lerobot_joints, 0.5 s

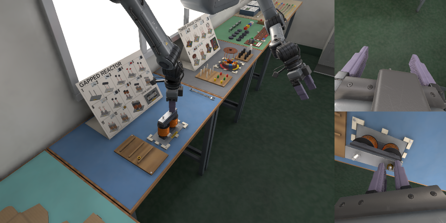R joints -6 102 -64 131 -22 -26 68, 128 -434 137, 0 1 -100, -62 79 0, 22. L joints 34 15 -69 94 19 -75 51, 563 -1 209, 71 0 -71, 0 -100 0, 94. Torso joints 579. Base. Camera 647 -1016 799, -52 54 -66, 73 68 -1
{"right_j1.pos": -6.1, "right_j2.pos": 102.3, "right_j3.pos": -63.5, "right_j4.pos": 131.3, "right_j5.pos": -22.1, "right_j6.pos": -26.1, "right_j7.pos": 68.0, "right_grip.pos": 23, "left_j1.pos": 33.7, "left_j2.pos": 15.5, "left_j3.pos": -68.6, "left_j4.pos": 93.8, "left_j5.pos": 19.2, "left_j6.pos": -74.8, "left_j7.pos": 50.7, "left_grip.pos": 100, "t1.pos": 578.7, "forward.pos": 0.0, "left.pos": 0.0, "turn_left.pos": 0.0}

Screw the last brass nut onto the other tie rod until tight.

{"right_j1.pos": -4.9, "right_j2.pos": 109.5, "right_j3.pos": -64.3, "right_j4.pos": 134.4, "right_j5.pos": -20.8, "right_j6.pos": -22.1, "right_j7.pos": 70.5, "right_grip.pos": 23, "left_j1.pos": 33.7, "left_j2.pos": 15.5, "left_j3.pos": -68.6, "left_j4.pos": 93.7, "left_j5.pos": 19.2, "left_j6.pos": -74.8, "left_j7.pos": 50.7, "left_grip.pos": 100, "t1.pos": 578.6, "forward.pos": 0.0, "left.pos": 0.0, "turn_left.pos": 0.0}
